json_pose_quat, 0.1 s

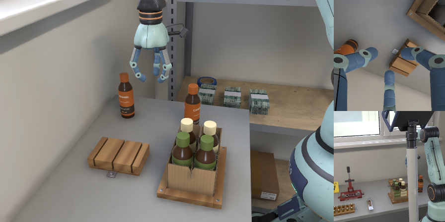R 488 -58 1068, -1 1 -100, 8 100 1, 42, tips 0 -29 147, 25 15 146, -25 15 147. Base. Camera 336 640 1399, 14 -83 -54, -99 -16 -1
{"arm": {"position": [0.488, -0.058, 1.068], "rotation": [0.004, -0.039, -0.999, -0.007], "gripper": 0.042, "thumb": [0.000, -0.029, 0.147], "index": [0.025, 0.015, 0.146], "middle": [-0.025, 0.015, 0.147]}, "base": [0.000, 0.000, 0.000]}

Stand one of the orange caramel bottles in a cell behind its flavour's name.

{"arm": {"position": [0.534, -0.099, 1.064], "rotation": [0.000, -0.039, -0.999, -0.004], "thumb": [0.000, -0.028, 0.147]}}
